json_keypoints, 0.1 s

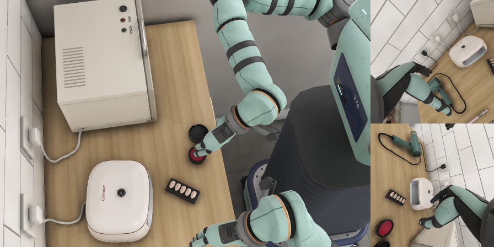R 467 52 1063, 27 -30 -92, 85 53 8, 29, tips 13 11 105, 13 68 106, 5 37 62. L 485 297 1142, 0 0 -100, -100 0 0, 81, tips 13 10 103, 18 -89 104, 3 -90 105. Camera 584 491 2082, -7 -44 -89, -99 15 0
{"right": {"points": [434.7, 88.1, 1173.1, 445.7, 39.3, 1061.2, 487.6, 65.2, 1065.0], "thumb": [12.9, 10.6, 104.8], "index": [13.1, 68.4, 105.5], "middle": [4.9, 36.7, 61.7]}, "left": {"points": [485.7, 296.7, 1261.7, 435.1, 296.5, 1141.8, 535.7, 296.7, 1141.6], "thumb": [12.7, 10.3, 103.3], "index": [17.8, -89.0, 104.3], "middle": [3.4, -89.5, 105.2]}}

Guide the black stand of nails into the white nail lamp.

{"right": {"points": [435.7, 118.7, 1113.1, 459.6, 60.2, 1007.5, 500.3, 95.9, 1010.9], "thumb": [12.1, 7.4, 104.7], "index": [13.2, 72.1, 105.5], "middle": [4.7, 36.7, 62.2]}, "left": {"points": [485.8, 296.9, 1261.6, 435.4, 296.7, 1141.6, 536.0, 296.9, 1141.5]}}
